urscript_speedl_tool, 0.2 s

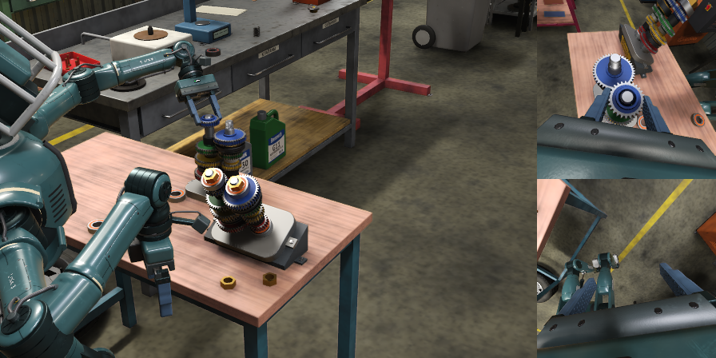R -214 761 1033, -1 100 0, 32 0 -95, 110. L -185 757 1814, 35 69 -63, -87 0 -48, 53. Base. Camera 985, -1 46 89, 100 2 0

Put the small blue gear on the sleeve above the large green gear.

speedl(in_tool([0.000, 0.000, 0.000, 0.00, 0.00, 0.00]), a=5) # right
rq_move(0) # right
speedl(in_tool([-0.078, -0.002, 0.072, 0.00, 0.00, 0.00]), a=5) # left
rq_move(154) # left
set_base([0.000, 0.000, 0.00])
